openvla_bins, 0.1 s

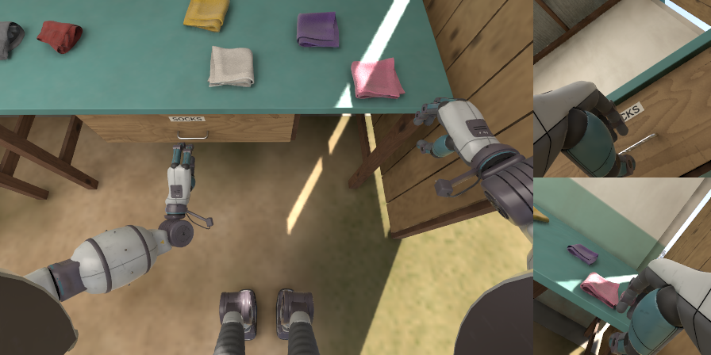R 361 -104 601, 0 -4 100, 0 -100 -4, 33, tips 21 31 153, 30 85 154, 6 85 155. L -251 -74 855, 1 -73 68, 0 68 73, 32, tips 21 -32 153, 30 -84 154, 6 -84 154. Base. Head 0 69. Camera 1430, 0 -36 -93

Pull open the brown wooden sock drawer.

128 128 128 128 128 128 70 128 128 128 128 128 128 128 128 128 128 126 129 128 128 128 70 128 128 128 128 128 128 128 128 128 128 128 128 128 128
